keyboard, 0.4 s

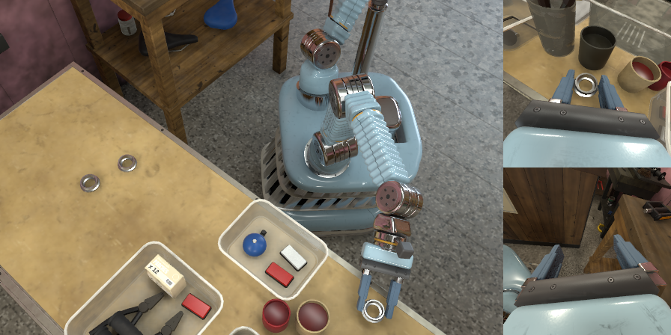R -46 1024 1306, -68 45 -59, -74 -38 56, 94. L 242 990 264, -23 47 -85, -96 0 26, 46. Camera 1961, -1 86 51, 100 1 0

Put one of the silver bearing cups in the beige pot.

L> a38 r30 s5 e1 x10
